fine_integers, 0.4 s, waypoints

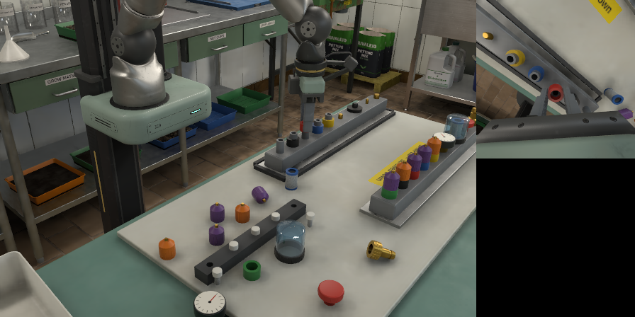R 525 112 93, 0 0 -100, 71 -71 0, 28. Camera 1079 -722 542, -59 65 -48, 74 68 0
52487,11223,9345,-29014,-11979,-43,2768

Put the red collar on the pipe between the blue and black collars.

52483,11210,8261,-29020,-12034,53,0
